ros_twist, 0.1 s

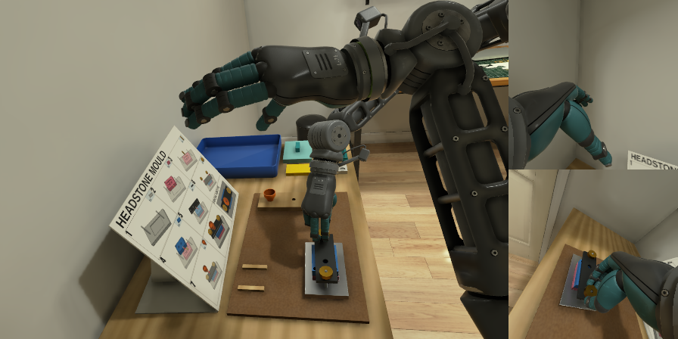R 445 -182 900, 0 -1 -100, 30 95 -1, 20, tips 15 29 124, 24 63 126, 6 64 125, -10 43 56. L 558 30 1296, 80 -15 -57, -52 -64 -57, 96, tips 15 12 123, 21 -106 124, 4 -106 125, -13 -107 122. Camera 465 371 1435, 18 -83 -53, -98 -14 -13

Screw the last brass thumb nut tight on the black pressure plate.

right_twist: {linear: {x: 0.001, y: 0.006, z: 0.001}, angular: {x: 0.02, y: -0.01, z: -1.40}}
right_gripper: {position: 0.005}
right_thumb: {thumb_x: 0.000, thumb_y: 0.000, thumb_z: 0.000}
right_index: {index_x: 0.000, index_y: 0.000, index_z: 0.000}
right_middle: {middle_x: 0.000, middle_y: 0.000, middle_z: 0.000}
right_ring: {ring_x: 0.000, ring_y: 0.000, ring_z: 0.000}
left_twist: {linear: {x: 0.000, y: 0.000, z: 0.000}, angular: {x: 0.00, y: 0.00, z: 0.00}}
left_gripper: {position: 0.096}
left_thumb: {thumb_x: 0.000, thumb_y: 0.000, thumb_z: 0.000}
left_index: {index_x: 0.000, index_y: 0.000, index_z: 0.000}
left_middle: {middle_x: 0.000, middle_y: 0.000, middle_z: 0.000}
left_ring: {ring_x: 0.000, ring_y: 0.000, ring_z: 0.000}
